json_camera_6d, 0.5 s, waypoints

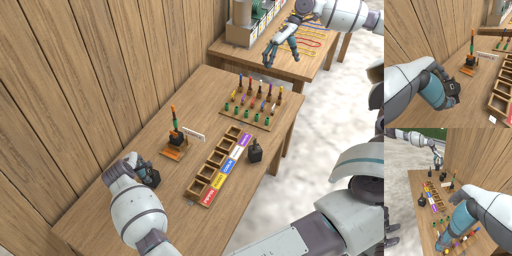R 419 -307 1468, 15 87 47, -96 24 -12, 119, tips 21 -14 152, 30 130 154, 6 130 155. L -186 179 1267, 36 51 78, 42 66 -63, 44, tips 21 -23 153, 30 -87 154, 6 -88 155. Base. Camera 1242, -7 -67 -74
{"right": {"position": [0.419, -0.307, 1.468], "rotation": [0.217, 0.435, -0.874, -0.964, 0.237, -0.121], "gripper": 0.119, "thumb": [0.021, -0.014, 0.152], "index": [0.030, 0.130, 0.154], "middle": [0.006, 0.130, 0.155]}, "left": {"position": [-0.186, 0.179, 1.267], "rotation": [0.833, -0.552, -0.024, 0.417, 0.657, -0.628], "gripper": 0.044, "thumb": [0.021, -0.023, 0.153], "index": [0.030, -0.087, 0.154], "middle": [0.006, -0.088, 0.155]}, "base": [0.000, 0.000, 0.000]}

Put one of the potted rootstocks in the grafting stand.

{"right": {"position": [0.419, -0.307, 1.468], "rotation": [0.217, 0.435, -0.874, -0.964, 0.236, -0.122], "gripper": 0.119, "thumb": [0.021, -0.014, 0.152], "index": [0.030, 0.130, 0.154], "middle": [0.006, 0.130, 0.155]}, "left": {"position": [-0.055, 0.171, 1.303], "rotation": [0.879, -0.078, -0.470, -0.272, 0.727, -0.630], "gripper": 0.030, "thumb": [0.023, -0.046, 0.148], "index": [0.030, -0.072, 0.150], "middle": [0.006, -0.079, 0.152]}, "base": [0.000, 0.000, 0.000]}
